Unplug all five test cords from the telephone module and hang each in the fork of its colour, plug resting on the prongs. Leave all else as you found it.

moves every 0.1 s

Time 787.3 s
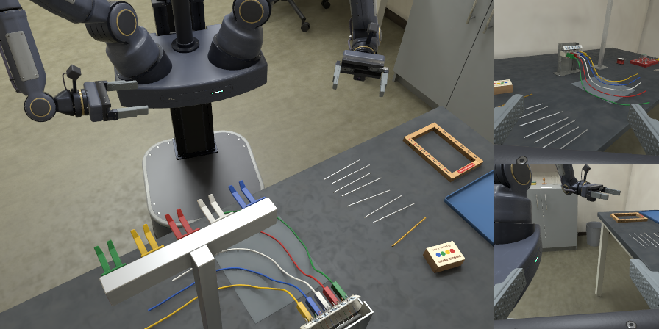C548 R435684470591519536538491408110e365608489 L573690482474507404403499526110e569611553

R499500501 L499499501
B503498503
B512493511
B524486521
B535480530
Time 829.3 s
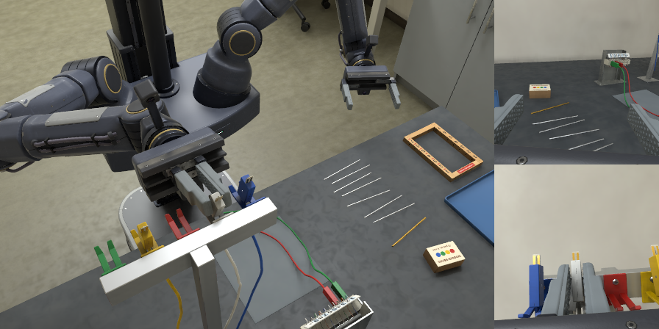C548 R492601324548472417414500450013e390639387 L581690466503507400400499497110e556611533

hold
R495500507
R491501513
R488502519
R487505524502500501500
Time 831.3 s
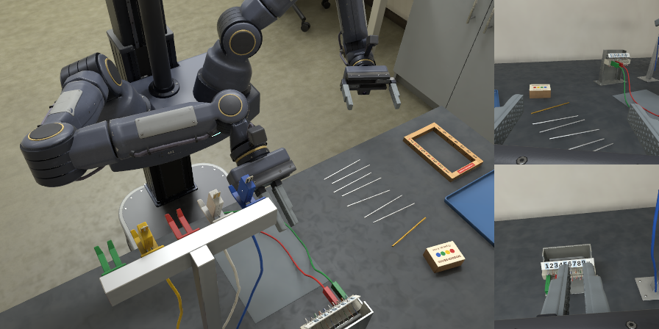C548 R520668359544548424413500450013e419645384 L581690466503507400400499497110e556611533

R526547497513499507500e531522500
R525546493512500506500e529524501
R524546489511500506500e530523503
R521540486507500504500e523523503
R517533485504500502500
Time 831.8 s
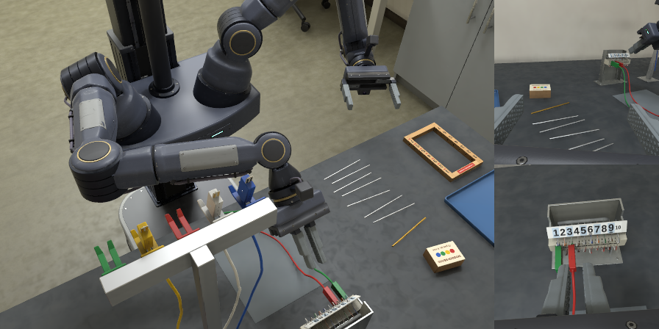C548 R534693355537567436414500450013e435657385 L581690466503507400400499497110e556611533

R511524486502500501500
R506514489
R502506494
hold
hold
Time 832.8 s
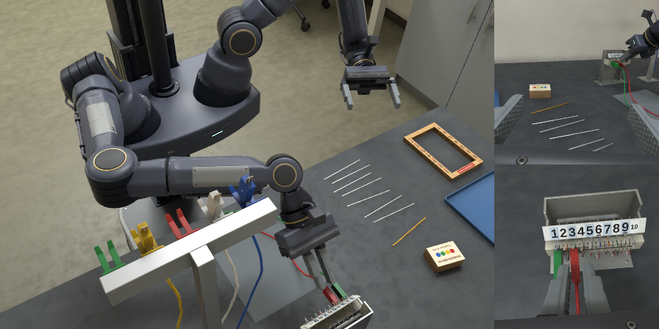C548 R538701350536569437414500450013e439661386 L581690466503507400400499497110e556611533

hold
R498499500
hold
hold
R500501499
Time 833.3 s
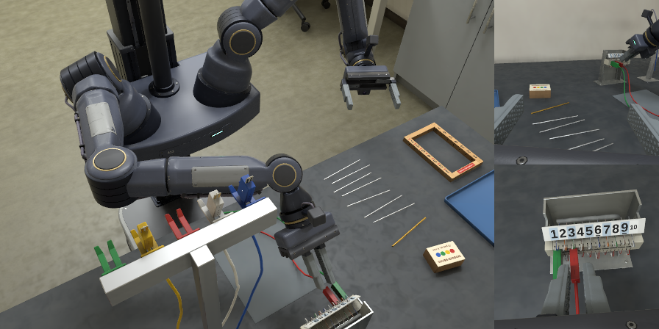C548 R538701350536569437414500450013e439661386 L581690466503507400400499497110e556611533

R501503497
R501505496
R501505495
R502504496
R503504496
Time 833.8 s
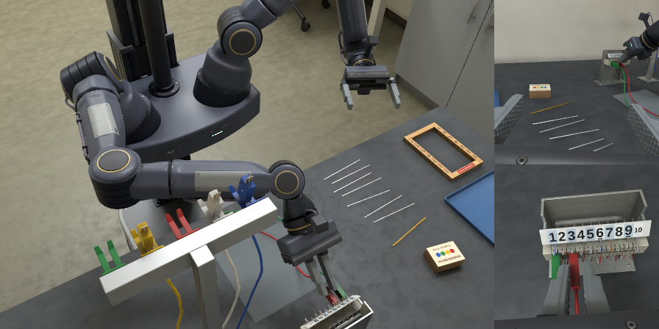C548 R540703348536569437414500450013e440663386 L581690466503507400400499497110e556611533

R503506495
R503509493
R502508493
R501503496
hold
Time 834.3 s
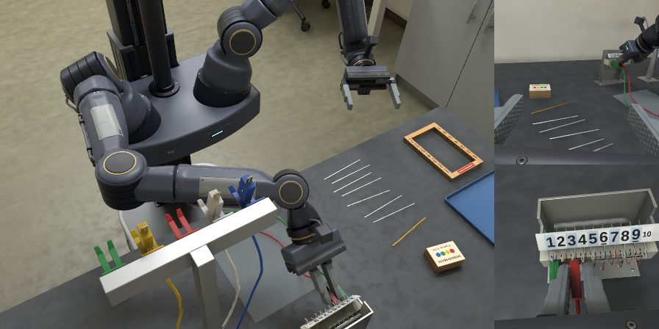C548 R542707345536569437414500450013e442665387 L581690466503507400400499497110e556611533

R499500500
hold
hold
hold
R499499500500500500487
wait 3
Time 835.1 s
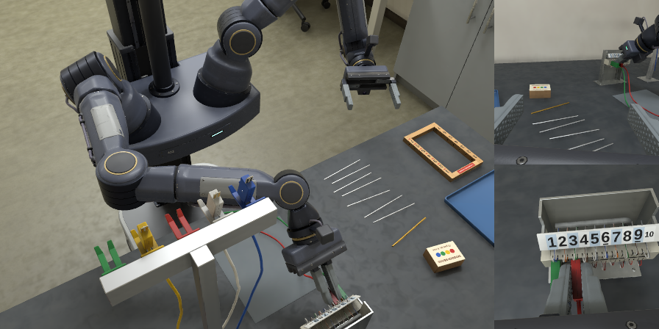C548 R542707345536569437414500450009e442665387 L581690466503507400400499497110e556611533

R497499500500500500500
hold
hold
R495499504
R493499509
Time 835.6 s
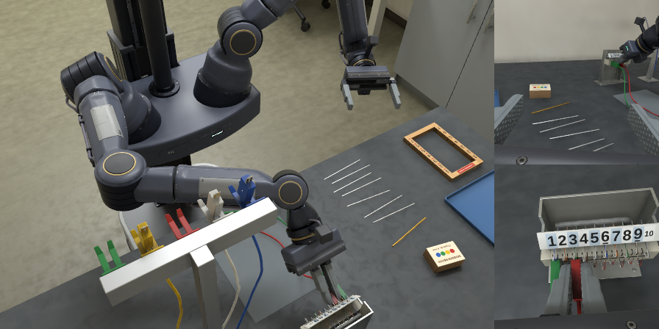C548 R542707345537568437414500449009e442665387 L581690466503507400400499497110e556611533

R491499513
R490498514
R490497514
R487495515
R479485516497500498500
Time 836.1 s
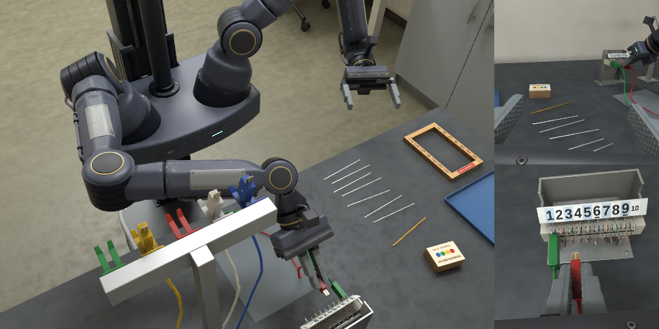C548 R537706352536569437414500449009e437663385 L581690466503507400400499497110e556611533

R471474516495500496500e470489492
R467465511492500495500e467486493
R466460506490500495500e466482495
R465454503489500494500e464479497
R467455500489500493500
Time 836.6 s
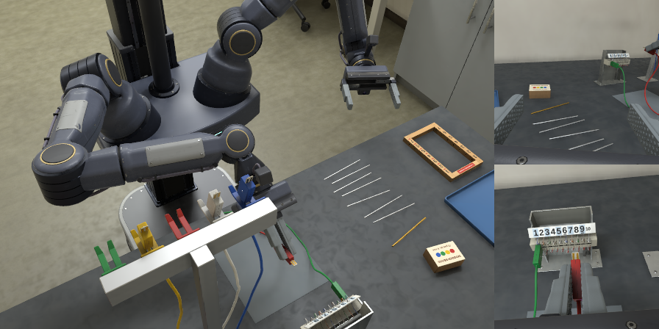C548 R518685358543552427414500449009e419654382 L581690466503507400400499497110e556611533

R467452497488500493500
R468452495487501493500
R469451494487501492500
R470451493487500492500e464486507
R470450491486500492500e464489508
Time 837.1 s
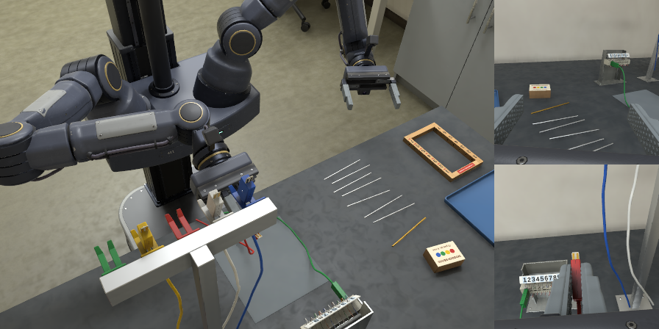C548 R503662355548530418414500449009e399643384 L581690466503507400400499497110e556611533

R470451490486500492500
R471451490486500492500
R472449488486500492500
R474450487487500492500
R474450485487500492500
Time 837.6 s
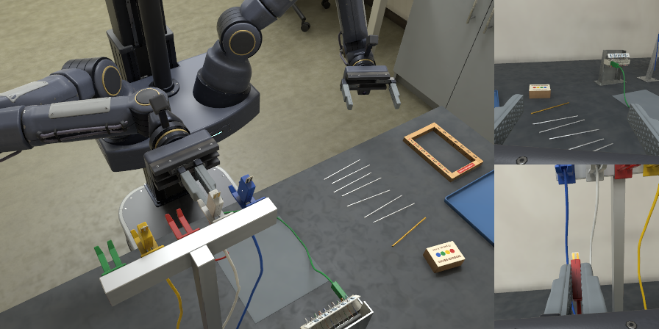C548 R487633348551499414414500449009e381637391 L581690466503507400400499497110e556611533

R475450484487500493500e478502509
R477449482488500493500e482502508
R480451478489500493500
R484454476490500494500
R490459473491500495500
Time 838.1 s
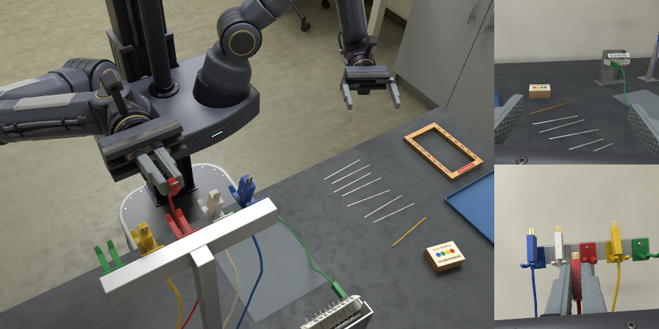C548 R477607336549476416414500449009e372637395 L581690466503507400400499497110e556611533

R497467474494500496500
R502478479497500498500
R504489486
R502496493
R501499499
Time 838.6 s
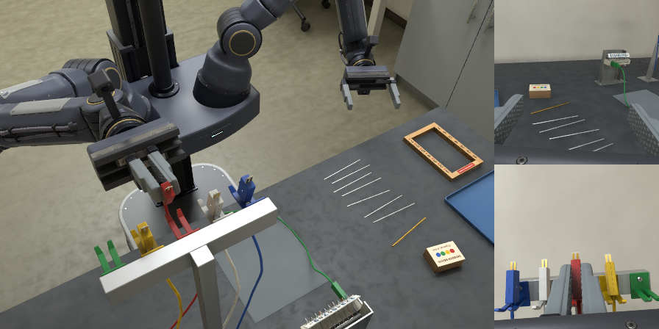C548 R478599327549471418414500449009e376637393 L581690466503507400400499497110e556611533

hold
hold
hold
hold
R499500501
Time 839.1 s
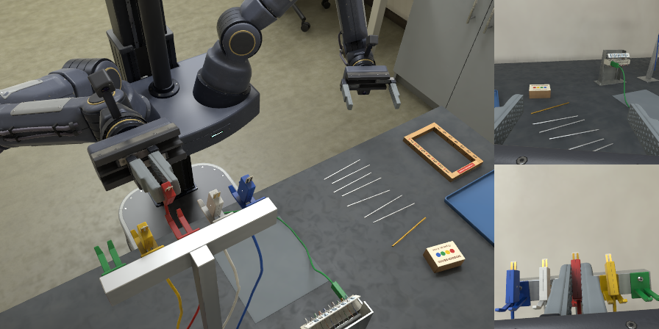C548 R478599327549471418414500449009e376637393 L581690466503507400400499497110e556611533

hold
R499500501
hold
hold
hold
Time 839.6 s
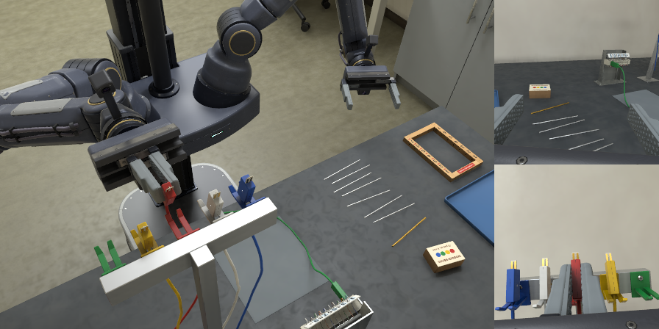C548 R478599327549471418414500449009e376637393 L581690466503507400400499497110e556611533

hold
hold
hold
R501499498
R503499495
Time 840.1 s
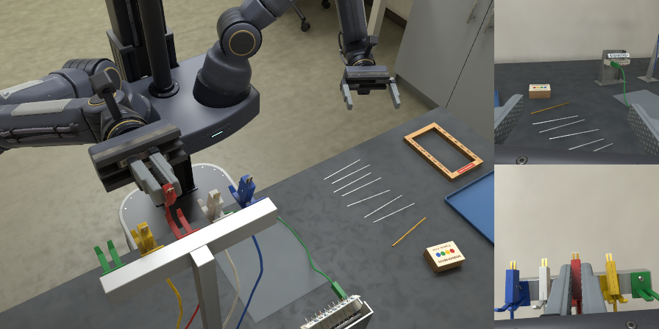C548 R479599326549471417414500449009e377637392 L581690466503507400400499497110e556611533

R504500493
R504499493
R503499493
R504500493
R504501492
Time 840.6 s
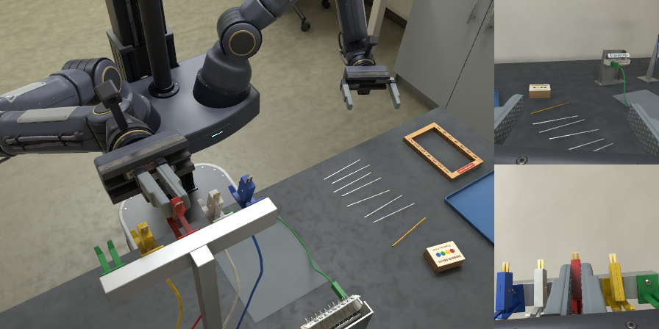C548 R482599322549471418414500449009e380638390 L581690466503507400400499497110e556611533

R503502493
R502503495
R502504497
R501503498
hold
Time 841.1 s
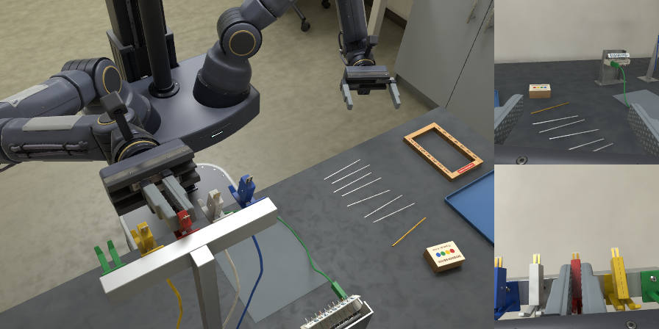C548 R483601319549471418414500449009e382640389 L581690466503507400400499497110e556611533

hold
hold
hold
hold
R499499501500500500510
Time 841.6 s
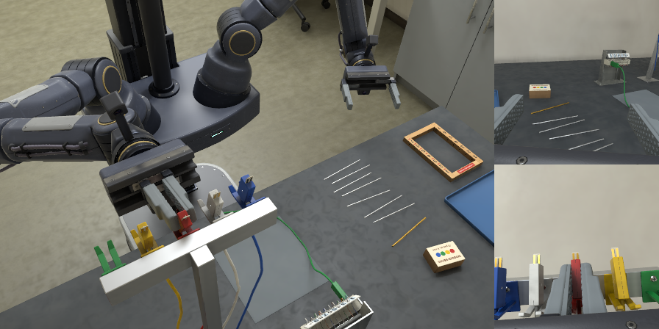C548 R483601319549471418414500449009e383641389 L581690466503507400400499497110e556611533

R499499501500500500504
hold
hold
hold
hold
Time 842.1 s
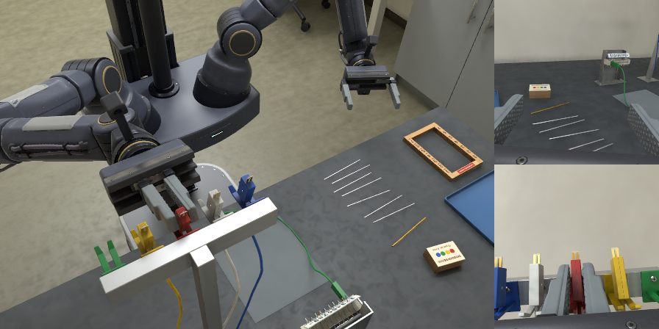C548 R483601319549471418414500449013e382640389 L581690466503507400400499497110e556611533

hold
hold
R495500507
R491501513
R488502519
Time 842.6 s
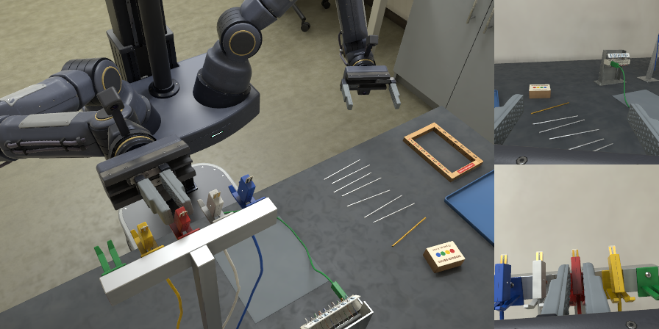C548 R481602323549471418414500449013e380640390 L581690466503507400400499497110e556611533

R488504523501501501500
R492511530504500503500
R499519536507500504500
R509528536509500505500
R517535533511500506500
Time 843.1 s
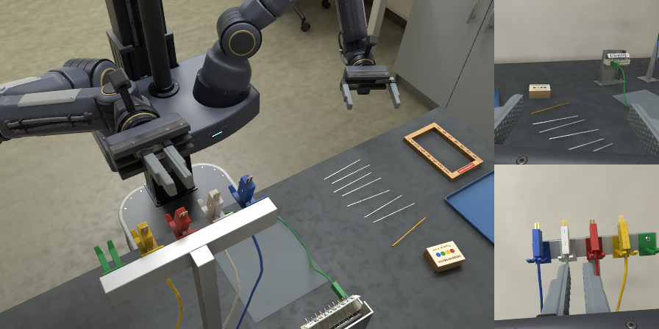C548 R481612340550484415414500449013e374635395 L581690466503507400400499497110e556611533

R524540530512500507500
R527539527512500507500
R530541524512500507500
R530542521513500507500
R531542518513500508500
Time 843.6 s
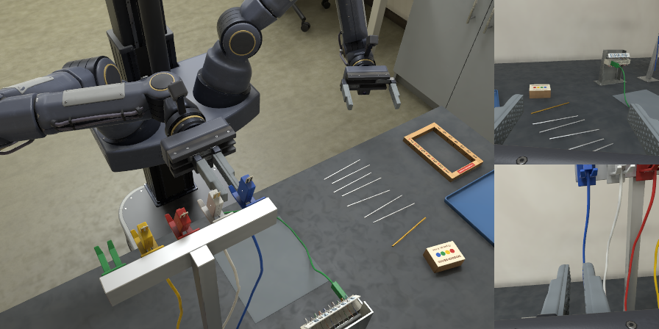C548 R495632352550507414414500449013e388632391 L581690466503507400400499497110e556611533

R532542517514500508500e540507488
R531541515514500508500e540511489
R531542513514500508500
R532543511513500507500
R532543509513500507500
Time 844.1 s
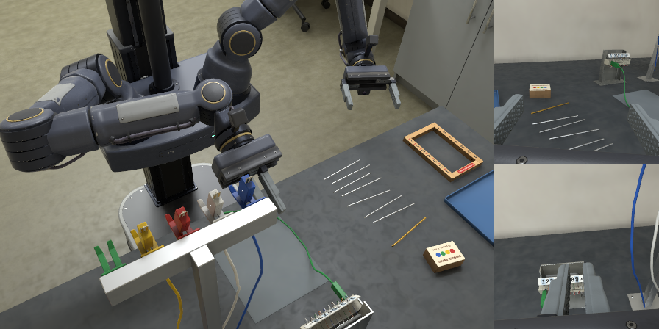C548 R515658360546538420414500450013e410637386 L581690466503507400400499497110e556611533

R532544507513500508500
R531543505512500507500e537522497
R530542502512500506500
R530545499512499506500
R529544495510499506500
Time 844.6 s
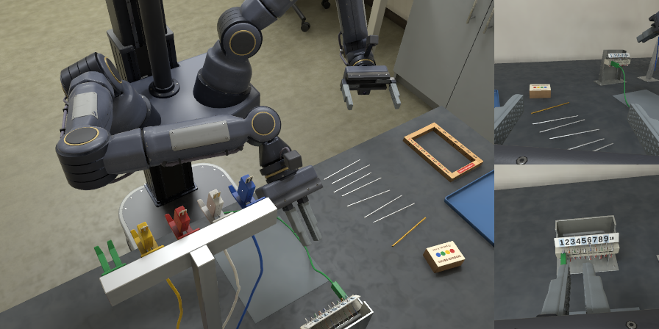C548 R532683361540561432414500449013e430648385 L581690466503507400400499497110e556611533

R527543491509500505500
R522538488507500503500
R517531486504500502500
R512523487
R507514490
